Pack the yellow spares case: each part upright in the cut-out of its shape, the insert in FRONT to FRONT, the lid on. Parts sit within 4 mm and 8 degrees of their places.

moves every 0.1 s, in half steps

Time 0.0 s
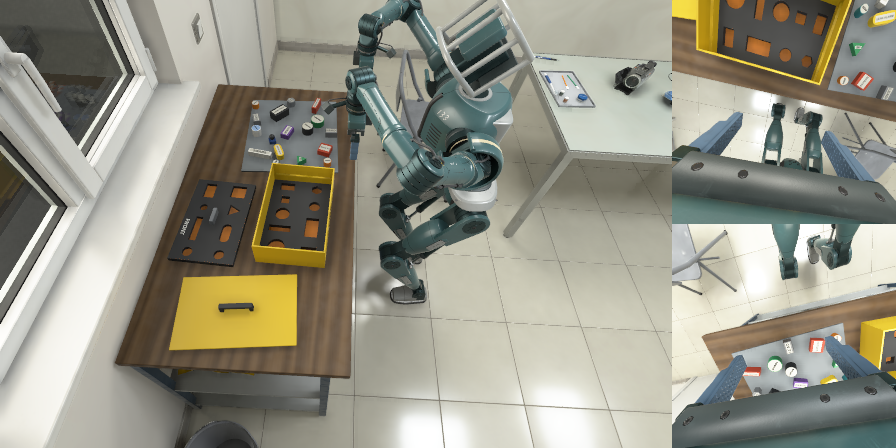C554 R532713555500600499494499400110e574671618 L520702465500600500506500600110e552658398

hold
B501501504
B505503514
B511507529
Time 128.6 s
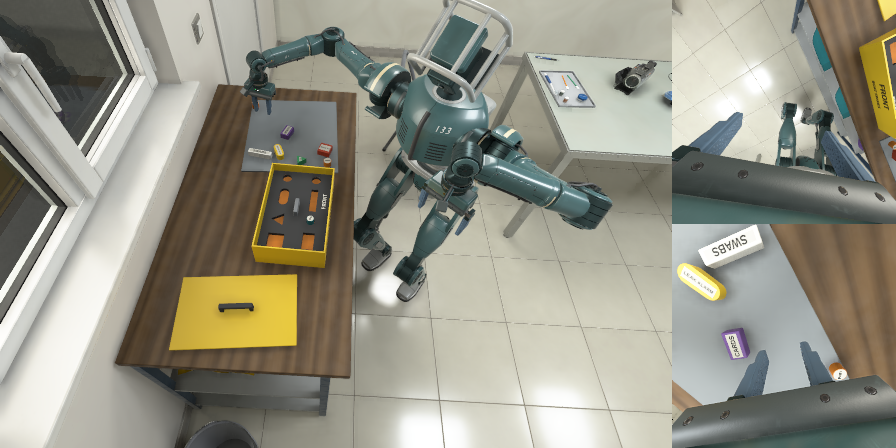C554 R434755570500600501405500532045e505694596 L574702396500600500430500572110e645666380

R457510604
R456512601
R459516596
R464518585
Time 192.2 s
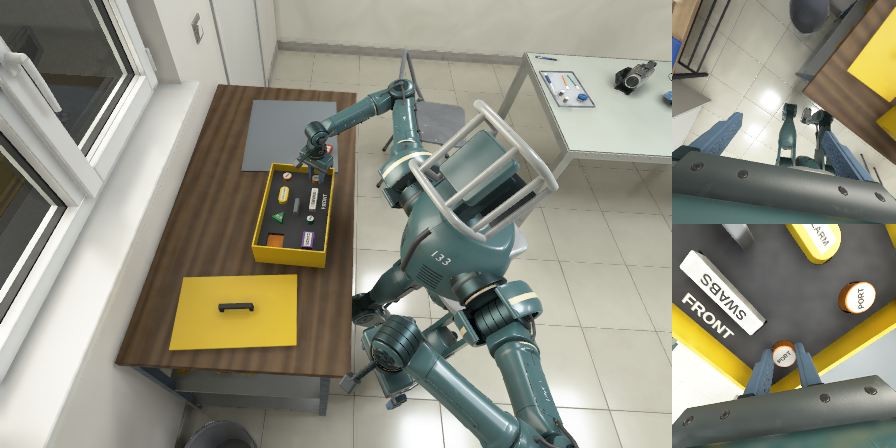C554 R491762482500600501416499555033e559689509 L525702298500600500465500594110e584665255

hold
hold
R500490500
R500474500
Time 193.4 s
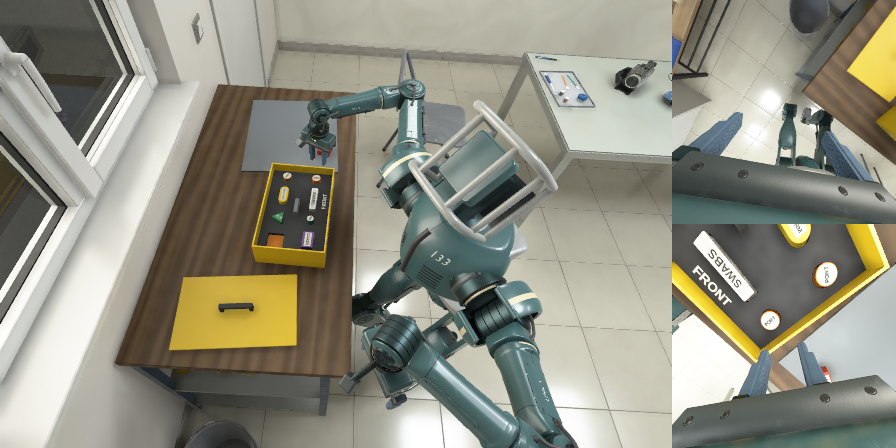C554 R493748494500600501414500550038e567688508 L525701298500600500465500594110e584666255

R513522591500488500526
R514526598500486500500
R513526600500486500500e507506499
R514528598500488500500e502510501
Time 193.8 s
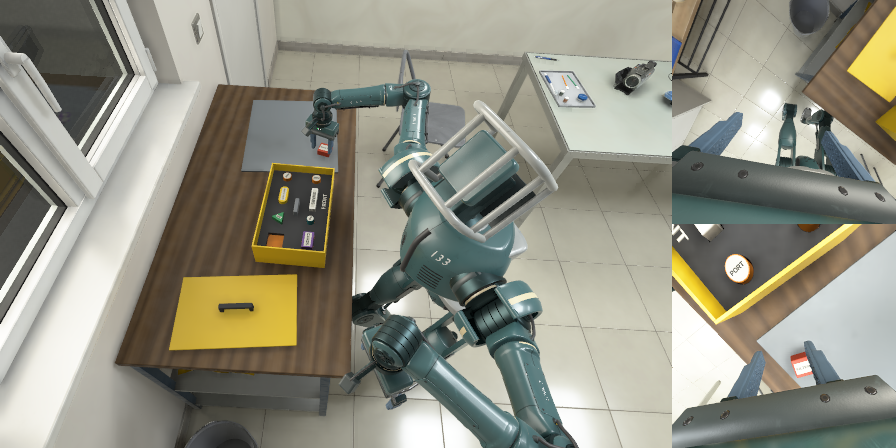C554 R496753515500600500409500542060e571688508 L525702298500600500465500594110e584666255

R512530590503488499500e495508502
R509532577503490499500e492512503
R507534560500492500500e489514503
R506536544500494500500
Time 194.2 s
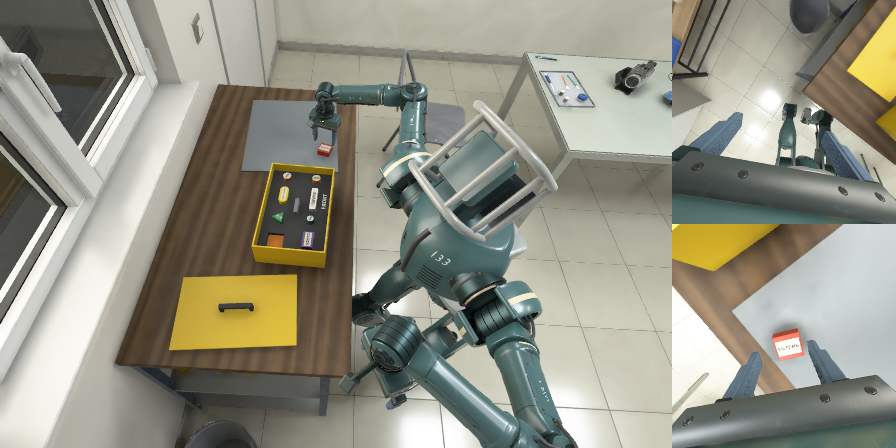C554 R498760531500600500406500535064e569691508 L525701298500600500465500594110e584666255

R504536527502496501500
R500530509
R500520500
R500510500500500500500
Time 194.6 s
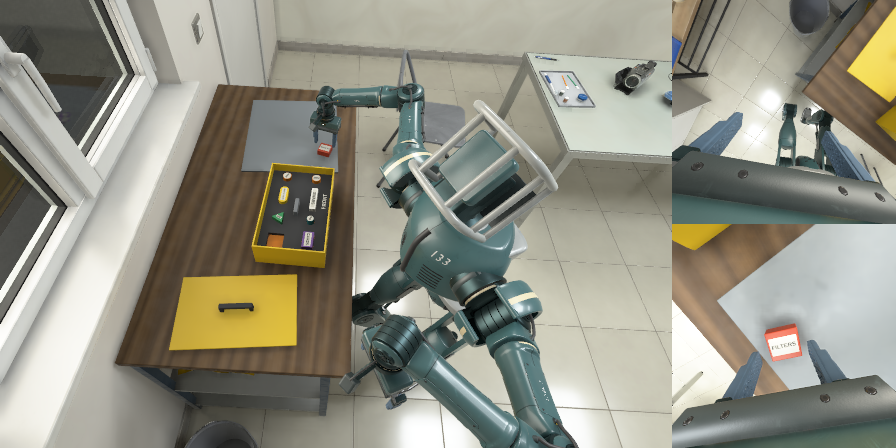C554 R499766535500600501406500533064e568692509 L525702298500600500465500594110e584666255

hold
hold
hold
R500512500
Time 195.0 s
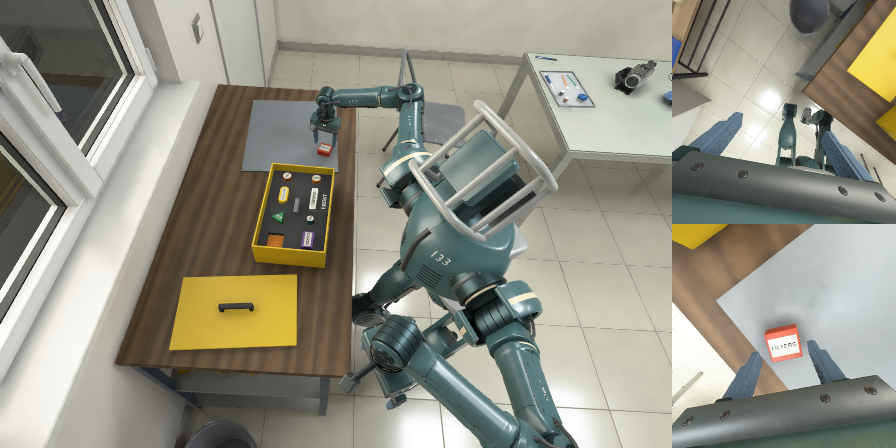C554 R499767535500600501406500533064e567692509 L525702298500600500465500594110e584666255

R500524500
R498528499
R500526500
R500518500
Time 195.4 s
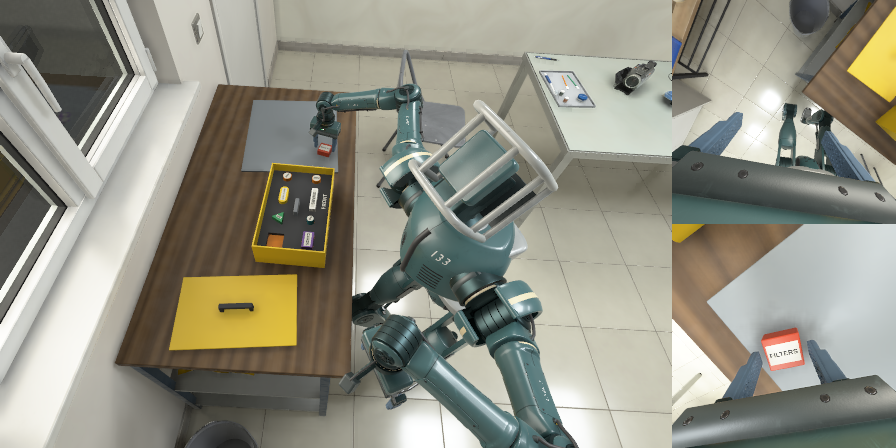C554 R499772535500600501406500533064e566693509 L525702298500600500465500594110e584666255

R500512500500500500495
R498506499
R500504500
R502502501500500500495
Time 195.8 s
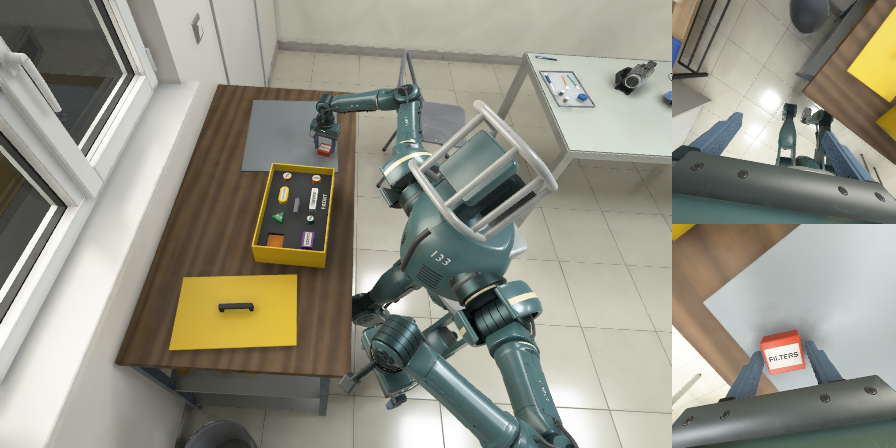C554 R499774535500600501406500533055e565693509 L525702298500600500465500594110e584666255

hold
R500500500500500500495
hold
R500500500500500500495
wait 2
R500500500500500500505
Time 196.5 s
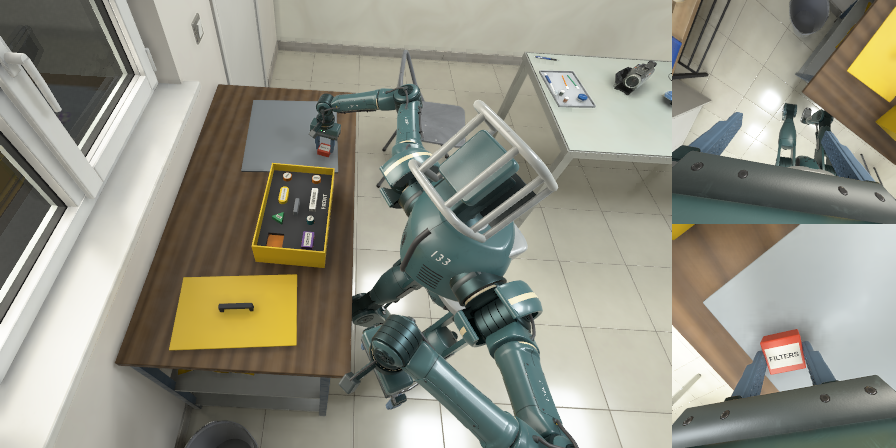C554 R499774535500600501406500533049e566693509 L525702298500600500465500594110e584666255

R500496500
R500482500
R501462498
R497440489e515490497
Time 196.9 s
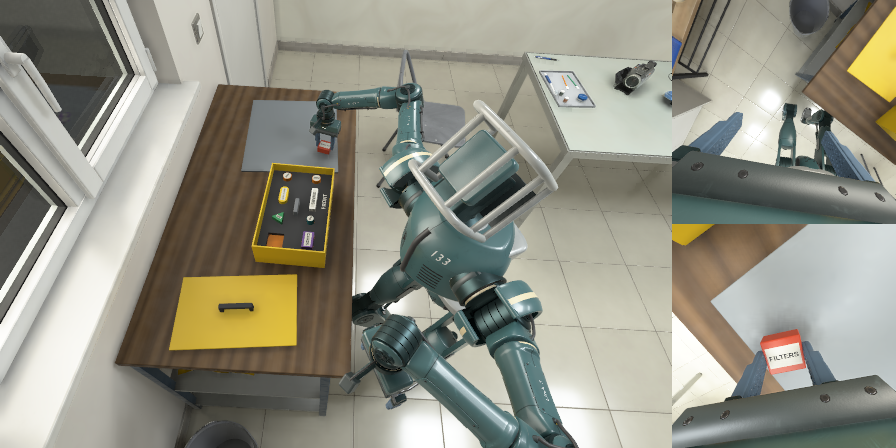C554 R499768535500600501406500533049e567692509 L525702298500600500465500594110e584666255

R493426478e515490497
R487426457501498498500e511486497
R480432435501496498500e503490499
R472444415500494500500e496492500
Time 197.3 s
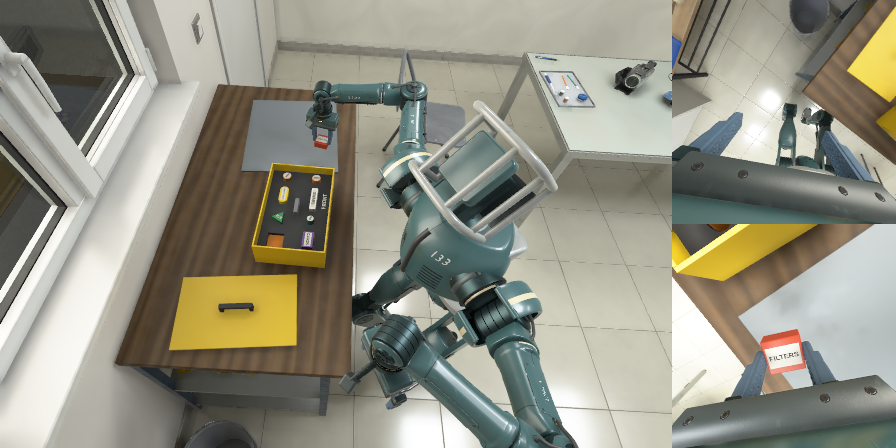C554 R495753524500600502405500531049e569690508 L525701298500600500465500594110e584666255

R470460407497494501500e486494501
R467474399498494499500e476496503
R465484398500494500500e466502505
R466494396500494500500e457506504
